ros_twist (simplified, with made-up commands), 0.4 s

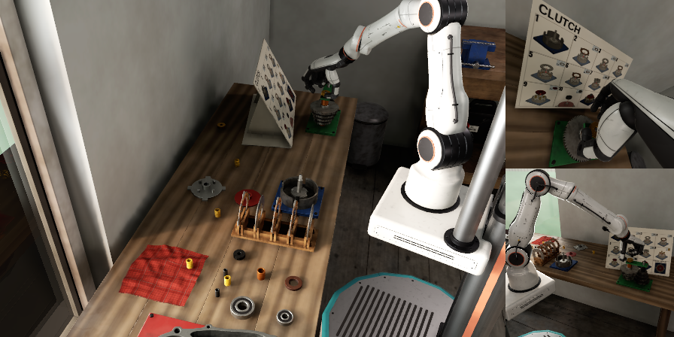R 574 -334 145, 2 -1 -100, 98 -17 3, 26, tips 24 33 155, 24 99 156, 9 62 105, -14 57 94, -30 55 84. Base. Camera -30 1226 1008, 40 -70 -59, -86 -51 1

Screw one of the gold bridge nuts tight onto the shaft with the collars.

twist: {linear: {x: -0.041, y: -0.042, z: 0.006}, angular: {x: 0.00, y: 0.00, z: 0.00}}
gripper: {position: 0.025}
thumb: {thumb_x: -0.003, thumb_y: -0.004, thumb_z: 0.000}
index: {index_x: 0.000, index_y: 0.000, index_z: 0.000}
middle: {middle_x: 0.000, middle_y: 0.000, middle_z: 0.000}
ring: {ring_x: 0.000, ring_y: 0.000, ring_z: 0.000}
little: {little_x: 0.000, little_y: 0.000, little_z: 0.000}
cmd_vel: {linear: {x: 0.001, y: 0.000}, angular: {z: 0.001}}
